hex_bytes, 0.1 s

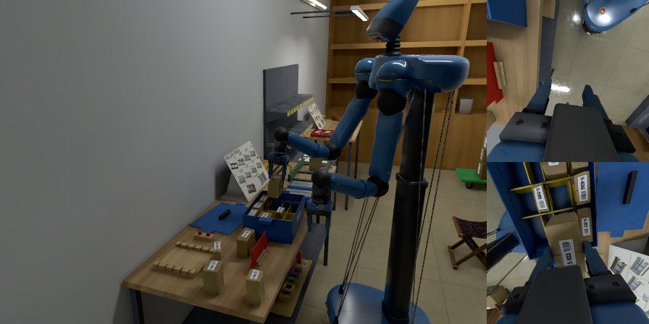R 157 624 1730, -9 99 -4, -94 -8 34, 59. L 292 706 1318, 0 100 0, 94 0 -34, 62. Base. Camera 1700, -1 30 95, 100 2 0

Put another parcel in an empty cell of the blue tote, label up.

80780084E7FF7E17FD677800800800800800800574800800800
